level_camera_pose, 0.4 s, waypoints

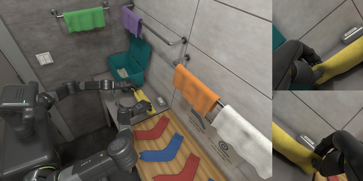R 65 848 632, 40 86 33, 66 -52 54, 3, tips 16 42 122, 21 60 124, 5 59 125, -12 56 121, -27 57 109. L -17 849 796, 49 85 18, -80 52 -30, 2, tips 16 -41 123, 21 -58 125, 4 -58 124, -13 -54 122, -27 -56 109. Base. Camera 1755, 0 73 69, 100 0 0
R516712408540586533566448554003t500500500i500500500m500500500r500500500l500500500 L496712449549585518420552470002t500500500i500500500m500500500r500500500l500500500 B500500500

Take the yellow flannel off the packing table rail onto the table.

R511717405539586532567450555000t501513495i499492497m499497498 L490717446548586518419551470000t501485494i500510497m500503499r500499500l500499500
